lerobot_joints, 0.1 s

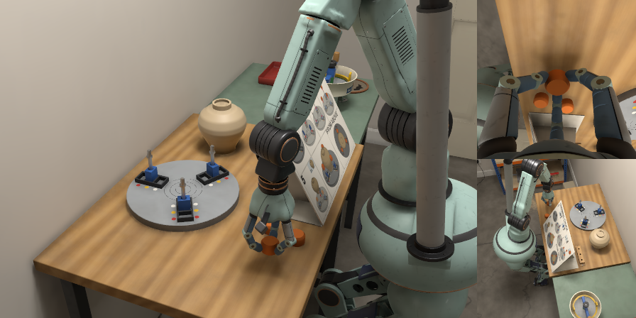R joints -52 14 131 -16 29 90, 195 281 59, 0 1 -100, 91 -41 -1, 31, tips 0 -22 145, 21 12 145, -21 13 145. Torso joints 198. Base. Camera -48 1036 766, 33 -78 -53, -92 -39 0
{"j1.pos": -51.6, "j2.pos": 14.4, "j3.pos": 131.3, "j4.pos": -16.3, "j5.pos": 28.7, "j6.pos": 89.8, "grip.pos": 22, "thumb_x.pos": 0.0, "thumb_y.pos": -22.2, "thumb_z.pos": 144.8, "index_x.pos": 21.2, "index_y.pos": 12.1, "index_z.pos": 145.4, "middle_x.pos": -20.5, "middle_y.pos": 13.4, "middle_z.pos": 145.4, "t1.pos": 198.4, "forward.pos": 0.0, "left.pos": 0.0, "turn_left.pos": 0.0}

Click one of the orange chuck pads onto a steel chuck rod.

{"j1.pos": -45.8, "j2.pos": 11.7, "j3.pos": 126.2, "j4.pos": -12.5, "j5.pos": 35.5, "j6.pos": 79.7, "grip.pos": 12, "thumb_x.pos": 0.0, "thumb_y.pos": 12.7, "thumb_z.pos": 120.9, "index_x.pos": -22.1, "index_y.pos": -12.6, "index_z.pos": 105.5, "middle_x.pos": 22.0, "middle_y.pos": -13.2, "middle_z.pos": 105.7, "t1.pos": 198.4, "forward.pos": 0.1, "left.pos": 0.0, "turn_left.pos": 0.0}
